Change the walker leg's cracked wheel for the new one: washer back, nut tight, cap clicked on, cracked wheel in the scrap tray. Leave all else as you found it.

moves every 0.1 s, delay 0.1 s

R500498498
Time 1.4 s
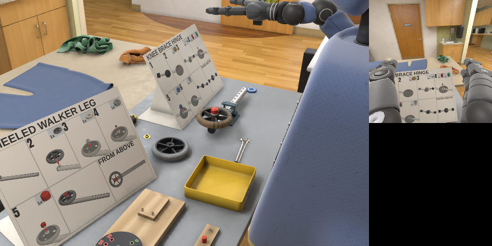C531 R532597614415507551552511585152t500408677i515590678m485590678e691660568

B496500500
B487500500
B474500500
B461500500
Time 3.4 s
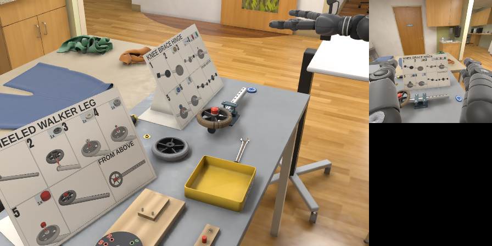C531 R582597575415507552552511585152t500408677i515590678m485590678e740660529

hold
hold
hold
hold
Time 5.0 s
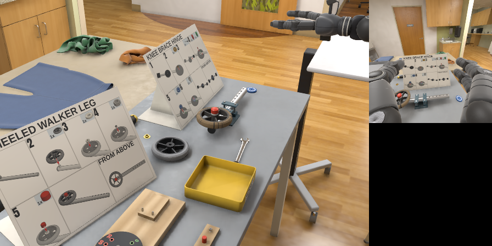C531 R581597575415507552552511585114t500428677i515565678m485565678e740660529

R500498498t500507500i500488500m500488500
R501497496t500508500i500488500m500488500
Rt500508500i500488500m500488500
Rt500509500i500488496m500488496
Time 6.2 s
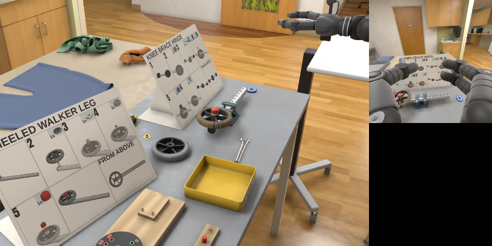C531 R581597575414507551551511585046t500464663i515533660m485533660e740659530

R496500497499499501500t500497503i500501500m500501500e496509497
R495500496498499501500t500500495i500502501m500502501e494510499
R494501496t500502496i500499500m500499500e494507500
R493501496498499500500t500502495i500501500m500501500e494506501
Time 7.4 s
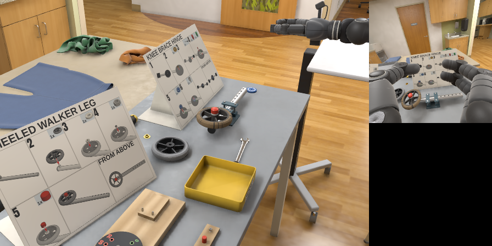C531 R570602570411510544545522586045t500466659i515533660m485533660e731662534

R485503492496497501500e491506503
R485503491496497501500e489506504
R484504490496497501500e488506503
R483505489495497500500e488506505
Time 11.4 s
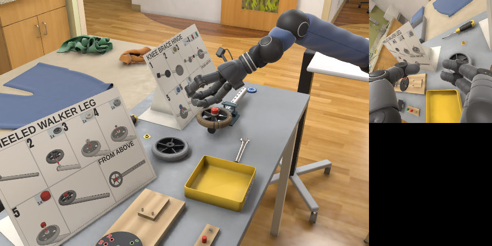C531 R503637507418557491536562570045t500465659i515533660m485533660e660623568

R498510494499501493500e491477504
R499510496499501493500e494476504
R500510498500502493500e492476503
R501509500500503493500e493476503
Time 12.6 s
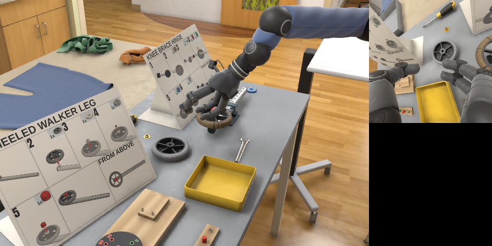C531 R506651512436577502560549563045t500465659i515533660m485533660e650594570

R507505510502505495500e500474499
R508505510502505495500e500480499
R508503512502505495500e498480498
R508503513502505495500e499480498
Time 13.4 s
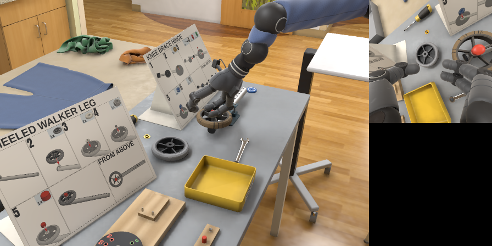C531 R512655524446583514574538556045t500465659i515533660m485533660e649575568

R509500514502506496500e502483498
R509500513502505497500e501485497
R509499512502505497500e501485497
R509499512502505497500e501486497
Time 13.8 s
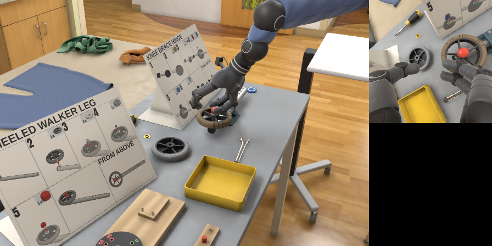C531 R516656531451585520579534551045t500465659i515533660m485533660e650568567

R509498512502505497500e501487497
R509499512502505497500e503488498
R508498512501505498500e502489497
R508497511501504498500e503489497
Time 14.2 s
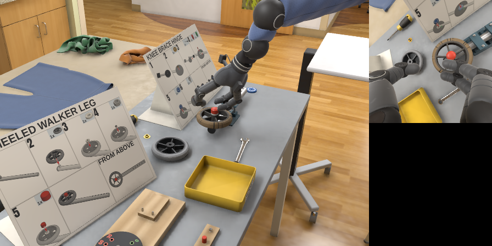C531 R520656537455586525584530546045t500465659i515533660m485533660e650562566

R508497510502504498500e503491498
R507497510502504498500e502492498
R506498509502503498500e501493498
R506497508501503499500e503493498
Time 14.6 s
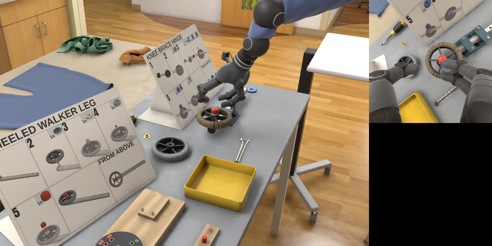C531 R522655541459586528586527543045t500465659i515533660m485533660e651557565

R506497507501503499500e504494499
R506497506501503499500e503496499
R505498504501502499500e502497499
R504498504501502499500e502497499
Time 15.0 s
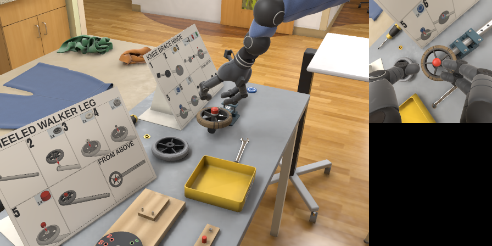C531 R525655545461587531588526540045t500465659i515533660m485533660e652554564

R503497503e502498499
R503498502501501499500e502499500
R502498501
R501498500
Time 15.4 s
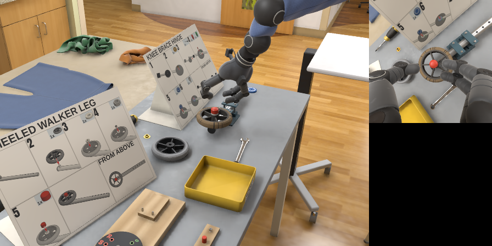C531 R525654546462587532589525539045t500465659i515533660m485533660e652553563

R501498499500501500500
hold
hold
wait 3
R498503500495500495500t500499500
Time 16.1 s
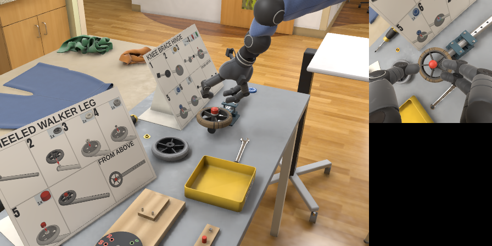C531 R526654546462587532589525538045t500465659i515533660m485533660e652552563

R496508502491500489500t500502500i500497500m500497500
R495510502488500486500
R495510502488499486500t500502499
R496509502488500487500t500508497i500493498m500493498e473499496
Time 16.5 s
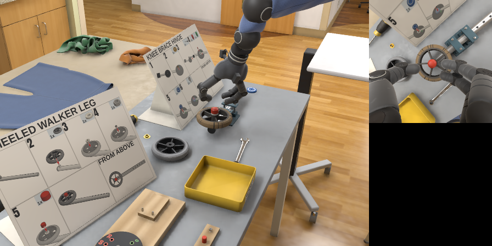C531 R525658547476595521592516536041t500467659i515531660m485531660e643553562

R497509502488500487500t500501500i500500501m500500501e467492492
R497510501488500486500i500501501m500501501e464489490
R496510501489500487500e464495491
R498513500493500492500e475504496
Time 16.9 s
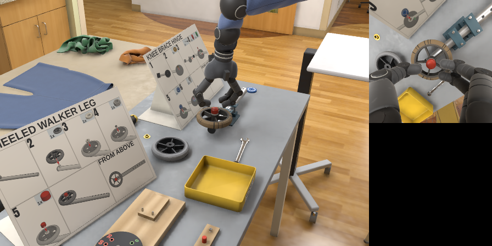C531 R523664548497600502594502534038t500469658i515530660m485530660e629549558

R499515499
R501510499
hold
hold
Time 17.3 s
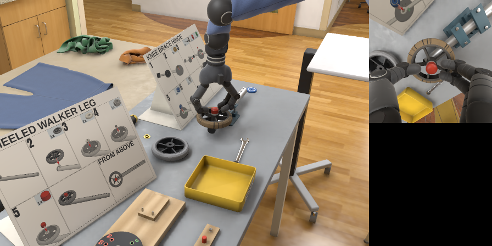C531 R523669548500600500594500534039t500468658i515530660m485530660e627551558

R500499498
hold
hold
hold
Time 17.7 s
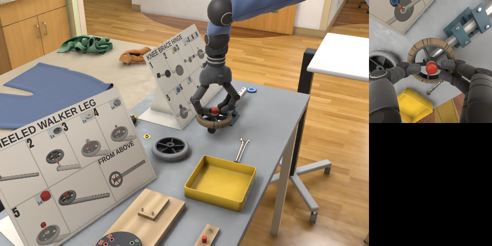C531 R523669548500600500594500534039t500468658i515530660m485530660e627551558

R501499499
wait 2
R500498499
hold
Rt500505500i500495500m500495500
hold
Rt500505500i500495500m500495500
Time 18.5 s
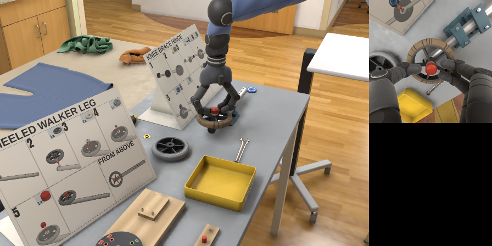C531 R523669548500600500594500534031t500473658i515526660m485526660e627551558

Ri500495500m500495500
Rt500502500i500495500m500495500
Rt500502500i500495500m500495500
Rt500503500i500495500m500495500
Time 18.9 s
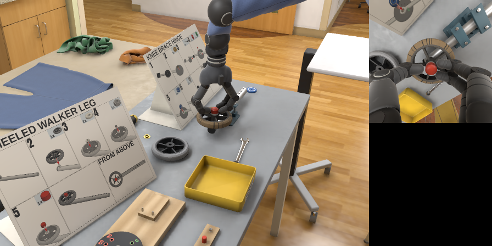C531 R523669548500600500594500534022t500475658i515520660m485520660e627551558

Rt500504500i500495500m500495500
Rt500504500i500495500m500495500
Rt500501500i500495500m500500499
Rt500502499i500498499m500498499
Rt500507496i500495497m500493497
Rt500510495i500493496m500491496
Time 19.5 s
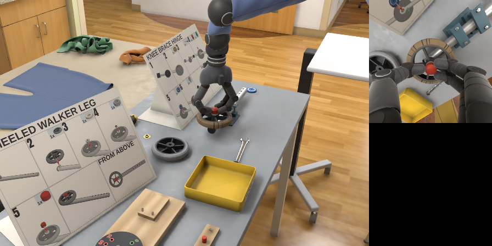C531 R523669548500600500594500534016t500479658i515516660m485518660e627551558

Ri500493496
Rt500510496i500492496m500490496
Rt500509496i500491496m500489495
R500499499i500492496
R500494499t500510496i500491496m500488495
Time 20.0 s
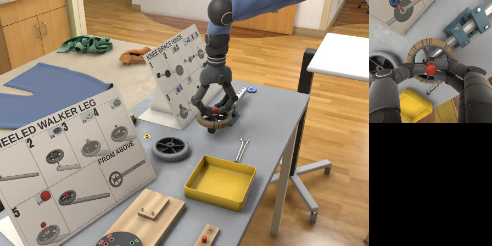C531 R523669548500600500594500534014t500480657i515516660m485518660e627551558

R500487498t500511495i500489495m500487494
R501483494t500508497i500492496m500489495
R503483490t500508496
R505488485
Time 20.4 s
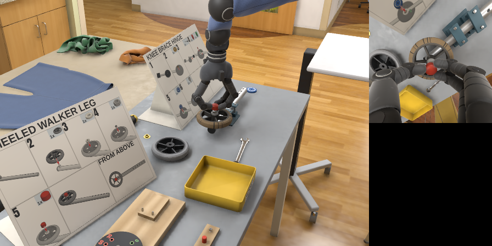C531 R524664546500600500594500534014t500480658i515515660m485517661e628548558

R505493484
R503498488
R501499495
hold
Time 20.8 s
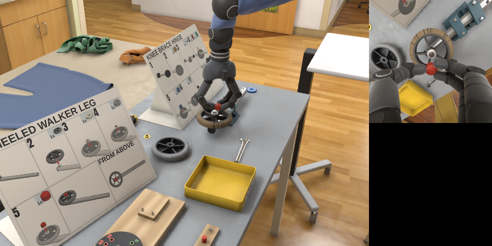C531 R525662542500600500594500534014t500480658i515515660m485517661e629548558

hold
hold
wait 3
R510498493501509501500t500508497
R520498487502519502500t500507498i500493496m500490495
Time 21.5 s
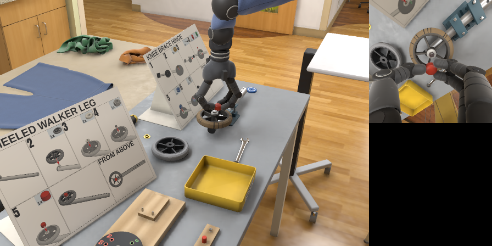C531 R527662542500600500595500530014t500480658i515515660m485517661e631548558

R527498485502528503500e527503506
R527498485502533503500t500507497e526491501
R526498484502535504500t500508496i500492495e525492500
R526498483501536504500e526500503
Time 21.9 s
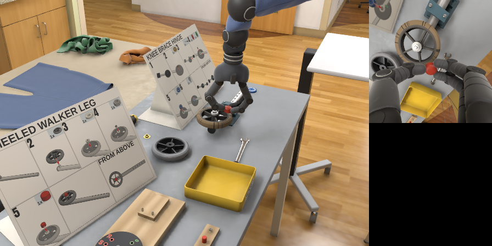C531 R537662537496600504600504492014t500479658i515515660m485517661e642546560

R526499484500536503500t500508497
R527499485499536503500
R527499485498536503500t500507497
R527499485498536502500e522507503
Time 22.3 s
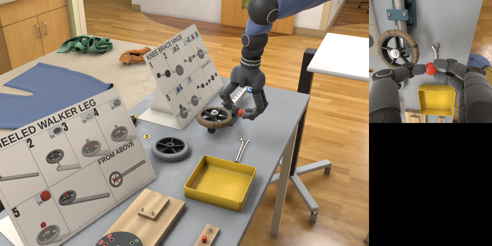C531 R548662531492599507581510443014t500480658i515515660m485517661e653549562

R526500485497536501500e518505502
R524503484497536501500e517498500
R522509486496536500500e512495498
R520515488496536499500e509502501
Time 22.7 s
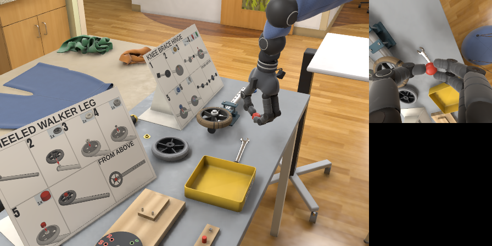C531 R559664526493600506542509409014t500479658i515515660m485517661e659548562

R513521492496536499500t500507498e501513504
R508526495496536498500e497518507
R503528498495536497500e494520507
R501529499496534497500m500490494e493521507
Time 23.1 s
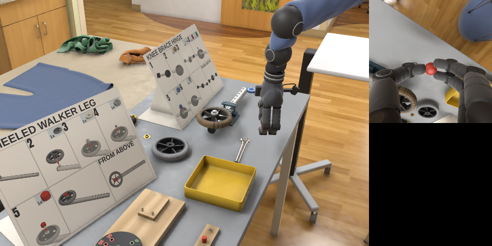C531 R564675523498600502484501401014t500479658i515515660m485517661e657553564

R500533499498524498500e492523507
R500535498499512499500e493529508
R500530498e496528507
R500521499500501500500
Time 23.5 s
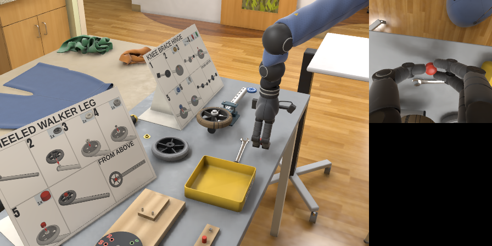C531 R564689523501600499461500408014t500479658i515515660m485517661e653563566

R500510499t500506498i500494496m500491495
Rt500504499i500495497m500492496
hold
hold
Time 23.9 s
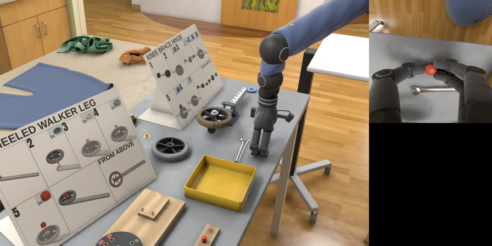C531 R564692523501600499461500408015t500479659i515515660m485517661e653565567

Rt500505498
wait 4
R500498498
hold
hold
hold
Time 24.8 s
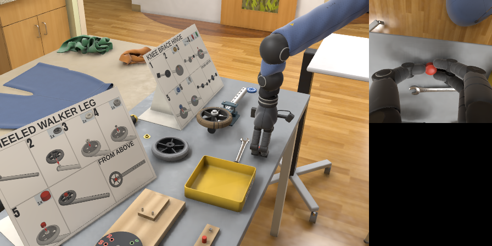C531 R564692523501600499461500408015t500479658i515515660m485517660e653565567

R500498499t500503499i500498499m500496498
Rt500499500i500499500m500499500
R500497499t500498500i500502500m500502500
Rt500497500i500503500m500503500
R500497498t500497500i500504500m500504500
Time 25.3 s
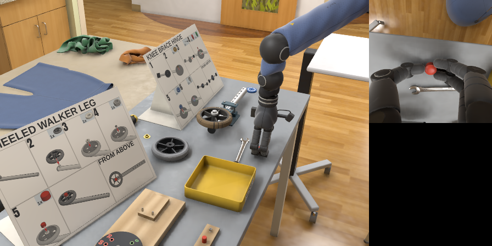C531 R564692523501600499461500408019t500476659i515517660m485519661e653565567

R500495498t500493500i500510500m500509500
R500485499t500489501i500515500m500513500
R500473499501501501500t500492501m500510499
R500465499501506500500e510485497
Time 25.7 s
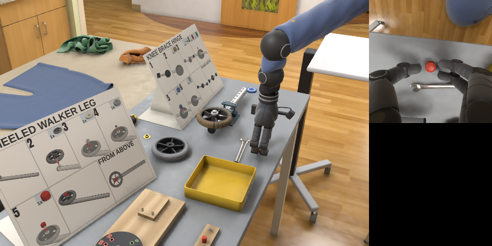C531 R564684523500600500460500408043t500466660i515531660m485531660e655563566

R500463499500512500500e509482495
R499466499500517500500t500500499
R499470499500521499500t500501499
R498473498500523499500e502477493
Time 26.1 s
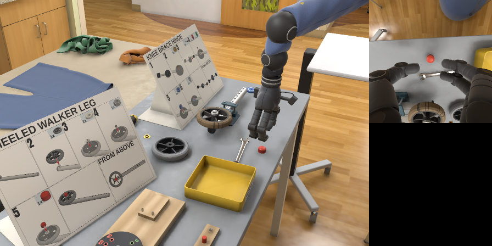C531 R564672523500600500441500419044t500465659i515533660m485532660e658556565

R494474497500523499500e497472491
R489475495501523499500e492479493
R484480494501523499500e487489496
R478487494500523500500e481494497
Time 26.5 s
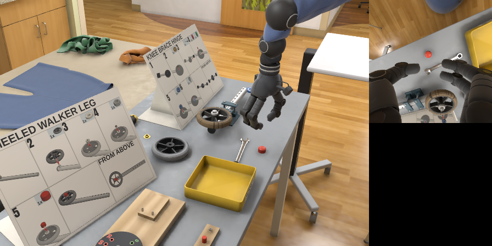C531 R558662522500600501415501447044t500466659i515533660m485532660e654546561

R475493494500523500500e477497498
R475500493500523500500e474501498
R476505493501523500500
R480512494501523500500
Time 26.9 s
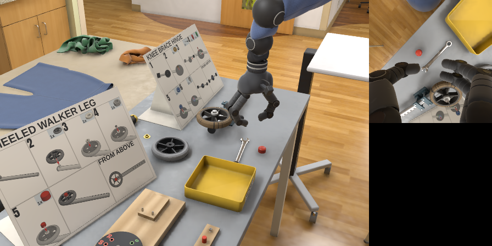C531 R548663519501600501402501479044t500466659i515533660m485532660e643545560

R484518495500523500500
R491522496500523501500
R496524497501523501500e492518505
R499525498501523501500e494518505
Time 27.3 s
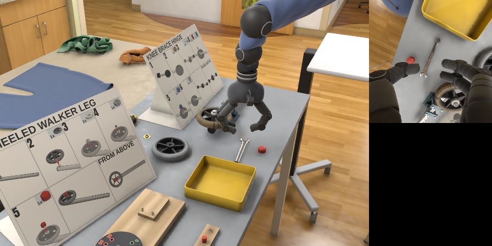C531 R545673518501600501401501513044t500466659i515533660m485532660e636551561

R499525498500522501500e496519505
R500526498500515501500
R501524499500508500500
R501515499500503500500
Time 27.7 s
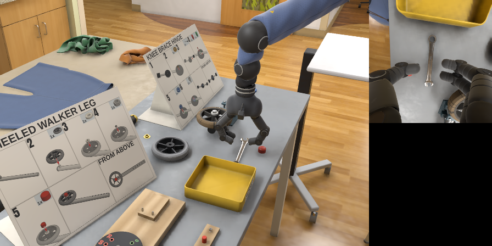C531 R544683518501600500405501531044t500466659i515533660m485532660e634558562

hold
hold
hold
hold
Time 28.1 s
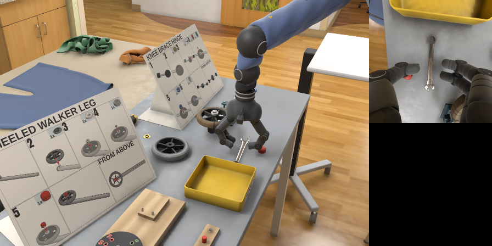C531 R544684518500600500405500532044t500466659i515533660m485532660e634559563

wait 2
R500508499t500506500i500491500m500492500
R501517499500499501500i500489500m500489500
R501520499t500505500i500495500m500495500
R501515499t500503500i500495500m500495500e499508502
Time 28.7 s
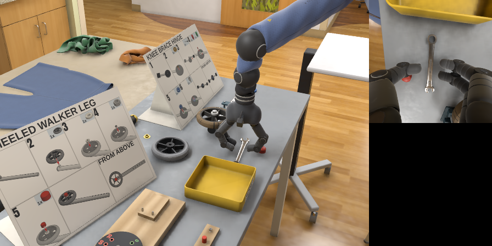C531 R545690518500600500405500531030t500471659i515524660m485524660e633563564

R500508498t500502500e497503500
Rt500503500e499502500
Rt500504500
Rt500503499i500498499m500497499
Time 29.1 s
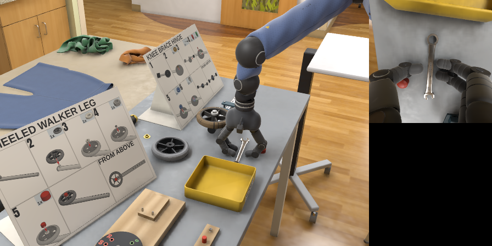C531 R544693518500600500405500531024t500475659i515521660m485521660e632564563

Rt500503498i500497499m500496499
R500497499t500501498i500498499m500499499
R500495499t500498500i500502500m500503500
Rt500497502i500505501m500506501
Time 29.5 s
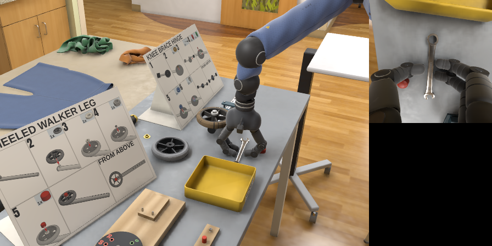C531 R544692518500600500405500531019t500477657i515519659m485519659e633563563

Ri500505501
Rt500498501
Rt500499500
Rt500506500i500496500m500496500
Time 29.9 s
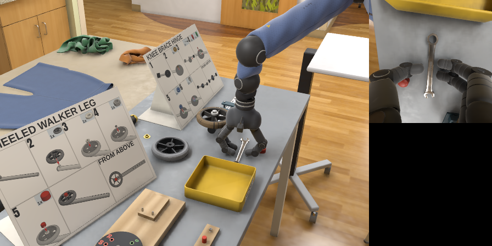C531 R544692518500600500405500531028t500474659i515524660m485524660e633563563

Ri500495500m500495500
Ri500495500m500495500
R500498499t500503500i500495500m500495500
Rt500502500i500495500m500495500
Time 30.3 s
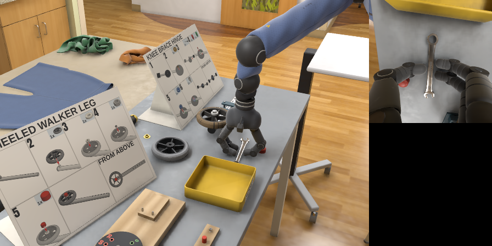C531 R544692518500600500405500531014t500481659i515518660m485518660e633563563

Rt500503500i500495500m500495500
Rt500503500i500495500m500495500
Rt500504500i500495500m500495500
Rt500504500i500495500m500495500
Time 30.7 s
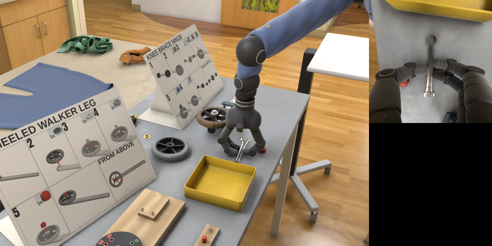C531 R544692518500600500405500531006t500484659i515513660m485513660e633563563

Rt500501500i500495500m500498500
Rt500502497i500498498m500498498
Rt500505496i500496497m500496497
Rt500508495i500495496m500495497
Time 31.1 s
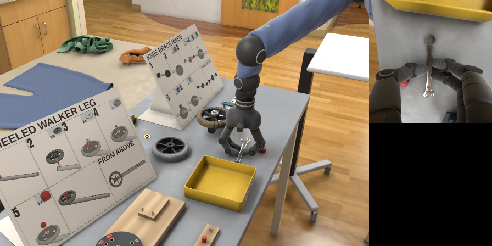C531 R544692518500600500405500531006t500483659i515512660m485512660e633563563

hold
Rt500509495i500494496m500494497
hold
hold
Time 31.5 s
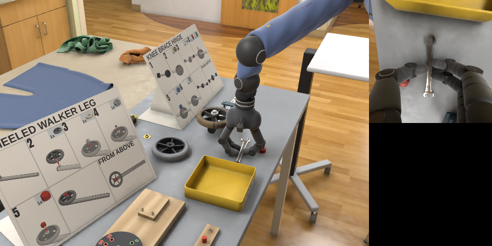C531 R544692518500600500405500531005t500484659i515512660m485512660e633563563

hold
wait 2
R500490498
R500479498
R500465499
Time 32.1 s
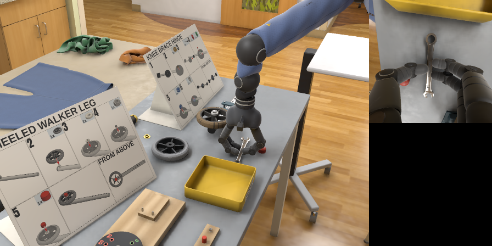C531 R544686518499600500405499531005t500484659i515512660m485512660e634561563

R501458499501499500500e509478495
R500462499501492500500e508478495
R499471499500484499500e505483496
R499477500500480499500e503487496
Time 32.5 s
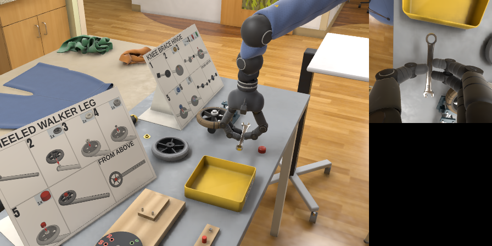C531 R545672518499600500401499516005t500484659i515512660m485512660e637553561

R498478501500480499500e502488496
R496478503500479500500e503489496
R493479505500479500500e501489496
R490483509500480500500e498490496
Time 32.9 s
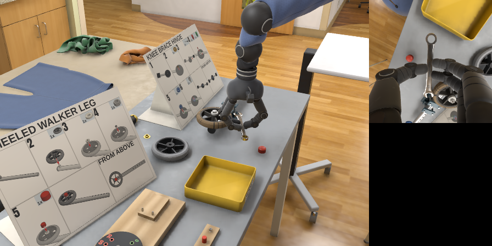C531 R542664520499600500401499486005t500484659i515512660m485512660e638547559

R488487511500480500500
R486492513500480500500
R486495514500480500500
R485497514500480500500
